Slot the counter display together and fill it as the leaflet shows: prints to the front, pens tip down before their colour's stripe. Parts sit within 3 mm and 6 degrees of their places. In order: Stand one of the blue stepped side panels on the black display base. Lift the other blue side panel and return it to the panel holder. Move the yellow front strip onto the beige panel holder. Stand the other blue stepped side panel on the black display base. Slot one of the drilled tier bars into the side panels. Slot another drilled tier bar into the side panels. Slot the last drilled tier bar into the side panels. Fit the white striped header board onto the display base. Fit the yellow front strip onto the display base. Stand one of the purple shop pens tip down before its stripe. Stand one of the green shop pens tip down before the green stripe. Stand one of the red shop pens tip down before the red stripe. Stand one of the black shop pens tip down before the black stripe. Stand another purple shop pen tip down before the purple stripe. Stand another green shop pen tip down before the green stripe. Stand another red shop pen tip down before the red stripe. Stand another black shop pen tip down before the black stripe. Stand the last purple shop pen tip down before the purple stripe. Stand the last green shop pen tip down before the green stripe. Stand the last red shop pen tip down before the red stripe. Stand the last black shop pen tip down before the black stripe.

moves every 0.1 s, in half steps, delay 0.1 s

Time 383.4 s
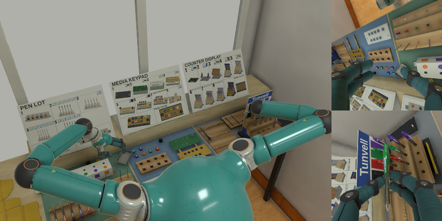C539 R624757568526560576534567435005t500489645i512512646m488511647e652693469 L447760493545586523412547493049t500534645i512467647m488468646e395696411

R548524486521466439500e506506480
R544530490521470439500e503508503
R542536491522474435500e500512531
R541542496524476431500e493516567
R535538504524480428500e481518605
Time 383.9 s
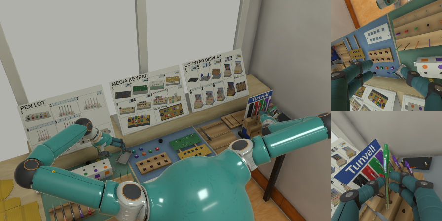C539 R637764565526528592584541464005t500489645i512512646m488511647e652694467 L447760493545586523412547493049t500534645i512467647m488468646e395697411

R530542510522486435500e474532620
R524542521515492456500e478544593
R520534531510496476500
R517526537504500490500
R512520537
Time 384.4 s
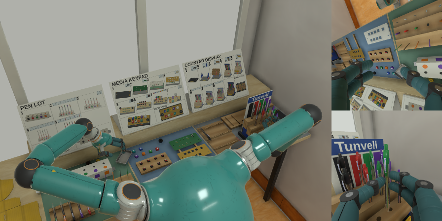C539 R646774569521500598598501479005t500489645i512512646m488511647e647703492 L447760493545587523412547493049t500534645i512467647m488468646e395697411

R504510521
hold
hold
hold
R501502501
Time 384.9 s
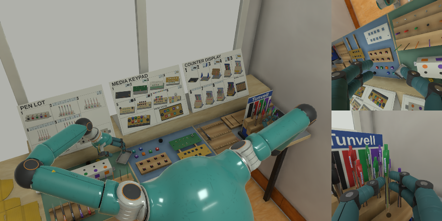C539 R647777574522500598598500478005t500489645i512512646m488511647e645706496 L447760493545586523412547493049t500534645i512467647m488468646e395697411

R501506501499500499500
R501510499499500496500
R500510497
R499512499
R500512500
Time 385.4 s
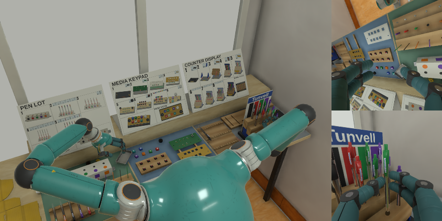C539 R647779574522500598598498478005t500489645i512512646m488511647e645707497 L447760493545586523412547493049t500534645i512467647m488468646e395697411

R500512500
R500510500
R501510501
R503510503
R501512504
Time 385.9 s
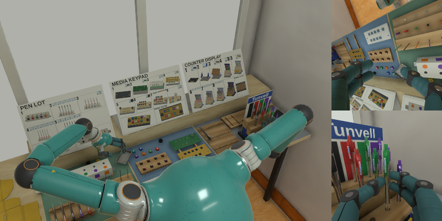C539 R647782574522500598598498478005t500489645i512512646m488511647e644710499 L447760493545586523412547493049t500534645i512467647m488468646e395697411

R500512503
R500510503
R500508500
R499506496
R497504492
